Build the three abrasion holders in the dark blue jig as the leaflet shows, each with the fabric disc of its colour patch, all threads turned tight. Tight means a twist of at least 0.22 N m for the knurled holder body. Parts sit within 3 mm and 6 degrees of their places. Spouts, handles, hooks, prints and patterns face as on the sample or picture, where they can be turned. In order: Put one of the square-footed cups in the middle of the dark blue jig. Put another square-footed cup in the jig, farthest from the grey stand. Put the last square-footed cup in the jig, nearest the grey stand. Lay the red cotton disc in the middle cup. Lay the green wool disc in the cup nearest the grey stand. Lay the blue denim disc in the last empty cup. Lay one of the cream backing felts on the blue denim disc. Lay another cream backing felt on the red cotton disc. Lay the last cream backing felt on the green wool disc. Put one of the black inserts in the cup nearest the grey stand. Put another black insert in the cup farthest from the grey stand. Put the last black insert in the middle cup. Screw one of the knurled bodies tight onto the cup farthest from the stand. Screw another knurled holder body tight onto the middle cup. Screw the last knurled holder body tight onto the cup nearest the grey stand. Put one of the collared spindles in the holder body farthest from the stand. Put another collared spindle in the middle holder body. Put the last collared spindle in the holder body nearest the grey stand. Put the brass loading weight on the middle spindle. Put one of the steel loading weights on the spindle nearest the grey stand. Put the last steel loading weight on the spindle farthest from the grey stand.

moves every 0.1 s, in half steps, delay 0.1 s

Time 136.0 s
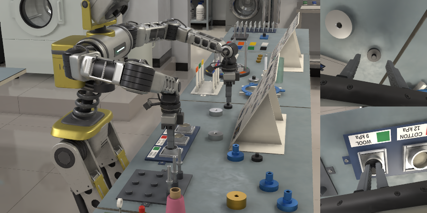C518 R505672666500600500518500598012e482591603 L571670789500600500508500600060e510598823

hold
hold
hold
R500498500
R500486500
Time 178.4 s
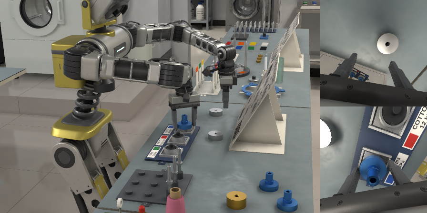C518 R520674719500600500416500446066e505602651 L564666760500600500508500600076e518598814

R500498500500394500500
R500500500500394500500
R500502500500396500500
R500500500500396500500
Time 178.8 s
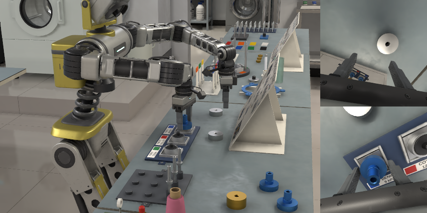C518 R520674719500600500478500402066e505601651 L564666760500600500508500600076e518598814

R500500500500394500500
R500500500500394500500
R500500500500396500500
R500500500500396500500
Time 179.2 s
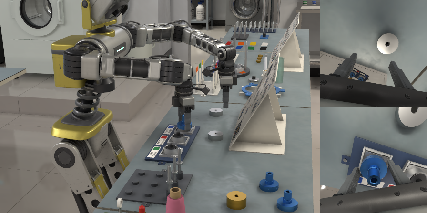C518 R520674719500600500544500410066e506600651 L564666760500600500508500600076e518598814

R500500500500394500500
R500500500500394500500
R500500500500394500500
R500500500500394502500
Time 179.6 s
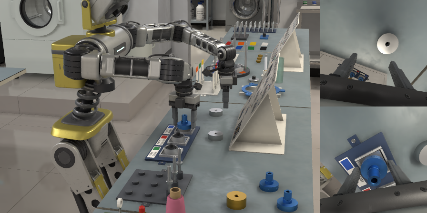C518 R520674719500600500595500467066e506599652 L564666760500600500508500600076e518598814

R500500500500396502500
R500500500500396500500
R500500500500394500500
R500500500500394500500
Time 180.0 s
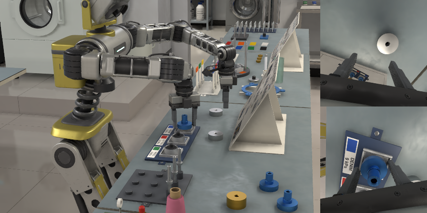C518 R520674719500600500590500543066e506598652 L564666760500600500508500600076e518598814

R502500500500394500500
R500500500500394500500
R500500500500396502500
R500500500500396502500
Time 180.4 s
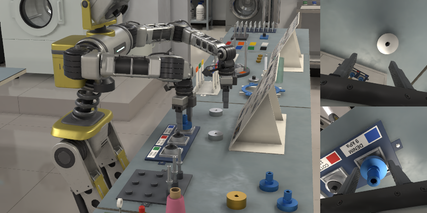C518 R520674719500600500534500594066e506598652 L564666760500600500508500600076e518598814

R500500500500396500500
R500500500500394500500
R500500500500394500500
R500500500500394500500
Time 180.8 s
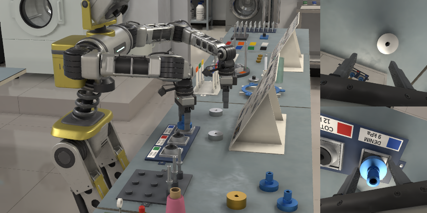C518 R520674719500600500458500591066e506597652 L564666760500600500508500600076e518598814

R500500500500394500500
R500500500500402502500
R500500500500438502500
hold
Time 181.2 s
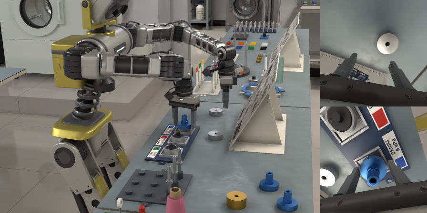C518 R520674719499600500408499538066e506597652 L564666760500600500508500600076e518598814

hold
hold
R500500500500500500484
hold
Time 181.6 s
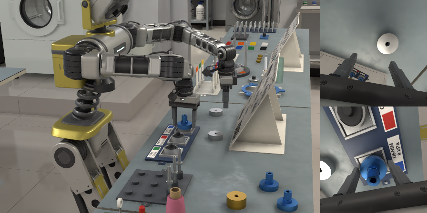C518 R520674719499600500407500537055e506597652 L564666760500600500508500600076e518598814

hold
R498500500500500500492
R498500500500526500500
R498500500500570500500
R498500500500600500500
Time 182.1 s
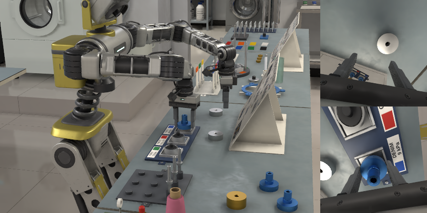C518 R520674719499600500413500549055e506597652 L564666760500600500508500600076e519598814

R498500500500610500500
R498500500500612500500
R498500500500614500500
R498500500500614500500e500498502
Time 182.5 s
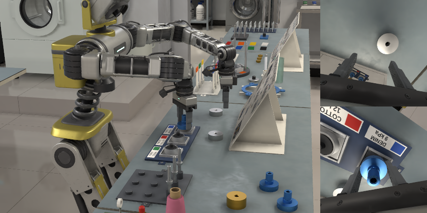C518 R520674719500600500475500597055e506598652 L564666760500600500508500600076e518598814

R498500500498614500500
R498500500498612500500
R498500500500612500500
R498500500500602500500
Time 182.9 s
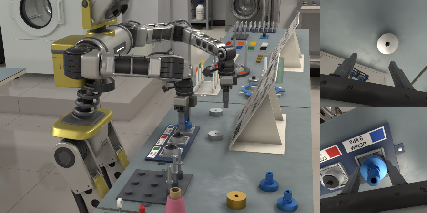C518 R520674719500600500555500584055e506598652 L564666760500600500508500600076e519598814

R498500500500586500500
R500500500500576500500
R500500500500574500504
R500500498498558500490
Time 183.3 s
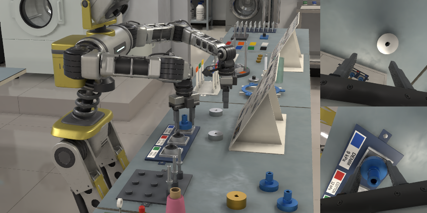C518 R520674720500600500595500532056e506598652 L564666760500600500508500600076e518598814

R500500498498528500500
hold
R500500498500506500500
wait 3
R498500498500506500521
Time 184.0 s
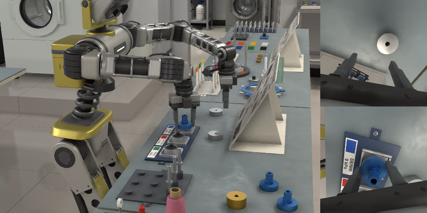C518 R520674719500600500598500522055e506598652 L564666760500600500508500600076e519598814

hold
hold
hold
R502492500
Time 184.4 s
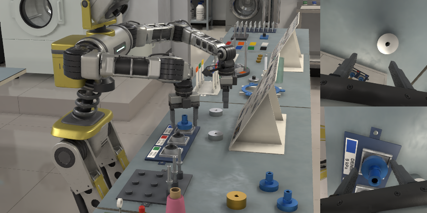C518 R519674719500600500598500520076e506598652 L564666760500600500508500600076e519598814

R502476500
R505462493500498500500
R510454480498492498500
R522458455495488497500
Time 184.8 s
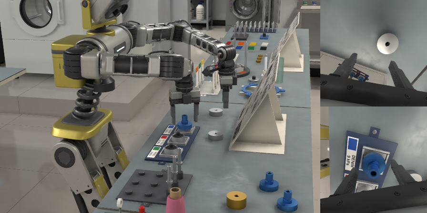C518 R521666716501600499597500523076e506594649 L564666760500600500508500600076e519598814

R535468428495488497500
R543480408493486495500
R546490401493482495500
R548496401491478494500
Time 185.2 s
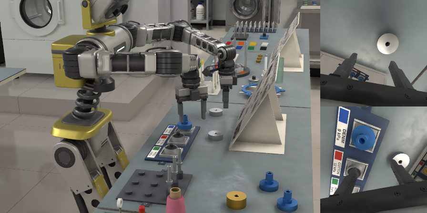C518 R529662699504600495594498533076e503590636 L564666760500600500508500600076e519598814

R549496400491478494500
R548496401491478494500
R548496401491478494500
R548496401491478494500
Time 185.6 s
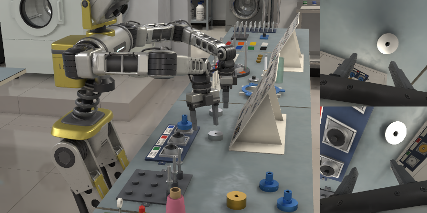C518 R540661678510599490588496548076e498587624 L564666760500600500508500600076e518598814

R549496400491478494500
R549496400491478494500e474488460
R548496403490478492500
R548494403490478492500
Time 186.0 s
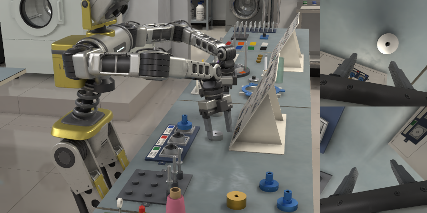C518 R550660657517597485578495562076e493586615 L564666760500600500508500600076e518599814

R548496401491480494500
R548496401491480494500
R548496403491478494500
R548496403491478494500
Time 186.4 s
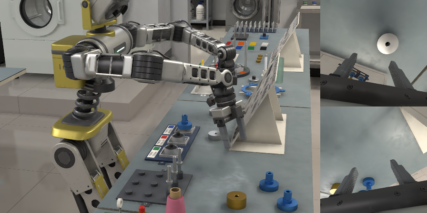C518 R561659636524595482567497574076e488587609 L564666760500600500508500600076e518599814

R548496403491478494500
R548496403493478493500
R548496405493480493500
R545502409493484493500
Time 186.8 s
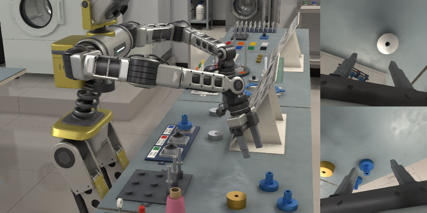C518 R571659615531593481555498584076e486590607 L564666760500600500508500600076e518599814

R540510423493486495500
R528518445495490497500
R515522473497494496500
R506520491
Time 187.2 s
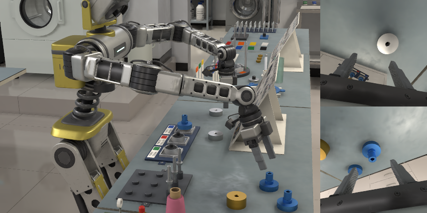C518 R577663602536591481548500588076e488594609 L564666760500600500508500600076e518599814

R502512498
hold
hold
hold
R500516500
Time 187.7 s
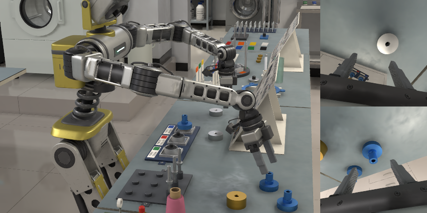C518 R578664602536591481548500588076e488595609 L564666760500600500508500600076e518599814

R500536500
R500556502
R500562502
R500552502
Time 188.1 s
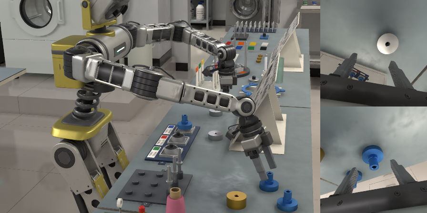C518 R578672602536591481548500588076e489601611 L564666760500600500508500600076e518599814

R500536500
R500518500
hold
hold
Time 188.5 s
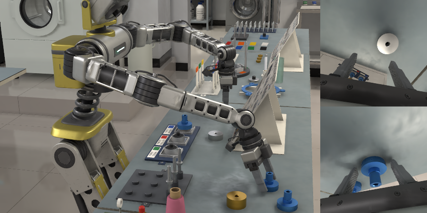C518 R578679602536591481548500588076e490604613 L564666760500600500508500600076e518599814

R500498500500500500475
hold
hold
R500500500500500500493
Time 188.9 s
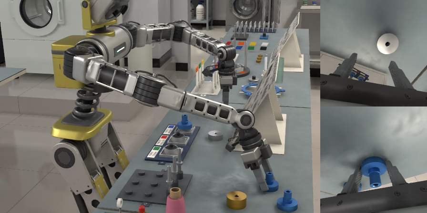C518 R578679602536591480548500588055e490604613 L564666760500600500508500600076e518599814

hold
R500500500500500500504
R500496500
R498484502
R495468507
R481458528
R463454552
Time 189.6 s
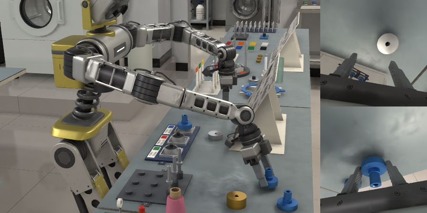C518 R576673605536591480548500588055e488599609 L564666760500600500508500600076e518599814

R447464572e475448468
R439476584500500502500e477454478
R436484590e485472485
R434490591e488478490
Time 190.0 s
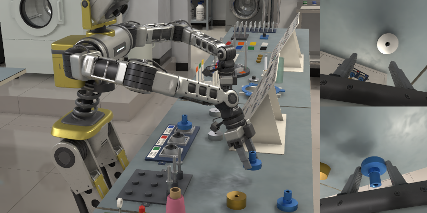C518 R564667622536591480548500588055e483590604 L564666760500600500508500600076e519598814

R436490590e495482497
R434492591e503490504
R437490592e508488509
R436490590
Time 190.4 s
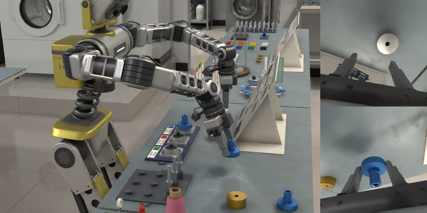C518 R550665641536591481548500588055e483587604 L564666760500600500508500600076e518599814

R436490590
R434492591
R436492590
R436490590
